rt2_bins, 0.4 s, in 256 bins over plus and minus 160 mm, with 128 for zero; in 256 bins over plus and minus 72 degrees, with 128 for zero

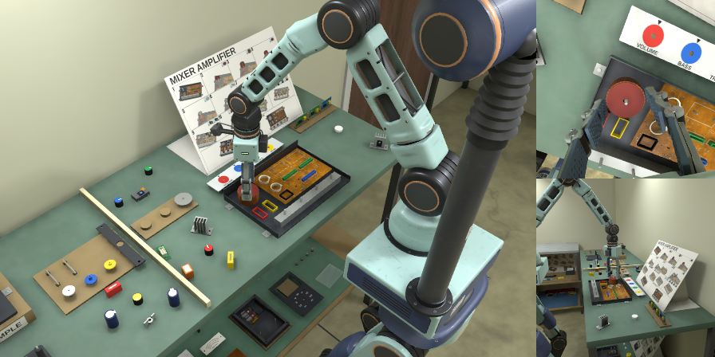R 486 76 910, 1 -1 -100, 65 -76 1, 60. Base. Camera -274 790 1904, 51 -53 -68, -72 -70 1

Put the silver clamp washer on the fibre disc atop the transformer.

0 132 132 144 128 128 128 143 128 128 128
